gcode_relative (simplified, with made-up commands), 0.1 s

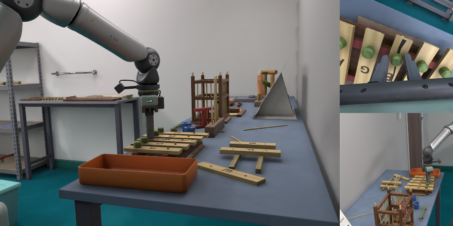R 438 -341 880, 0 0 -100, 89 45 0, 30. Camera -424 -730 1072, 93 35 -14, 35 -94 -3

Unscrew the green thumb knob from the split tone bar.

G91 G1 X0.0 Y0.0 Z0.0 A0.0 B0.0 C-11.8 S29.7
